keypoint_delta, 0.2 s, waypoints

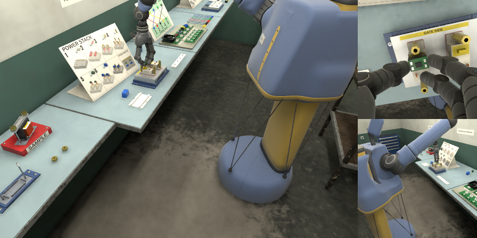R -174 640 1291, 1 100 0, 58 0 82, 19, tips 0 -22 177, 15 24 178, -15 15 176. Base. Camera 1579, 2 63 77, 100 -3 0

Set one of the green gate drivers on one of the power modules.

R500501496509501517493500493t500504499i500492498m500501501 B500500500
